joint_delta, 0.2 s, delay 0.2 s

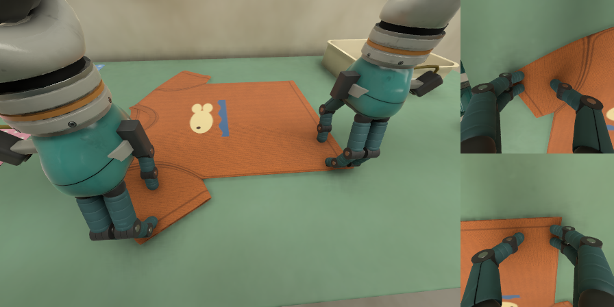R joints 79 58 -89 112 -102 69 68, 393 -182 18, 0 0 -100, -100 -8 0, 41, tips 0 -30 145, 12 28 146, -12 28 146. L joints 91 49 -105 129 -109 63 106, 289 118 18, 0 0 -100, 100 7 0, 41, tips 0 30 145, 12 -28 146, -12 -28 146. Torso joints 483. Base. Head 0 49. Camera 186 0 236, 66 0 -75, 0 -100 0

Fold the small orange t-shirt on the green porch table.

R498498499497494497501501t500502500i500500500m500500501 L497498499496495499500499t500498501i500501501m500501501 T499 B500500500
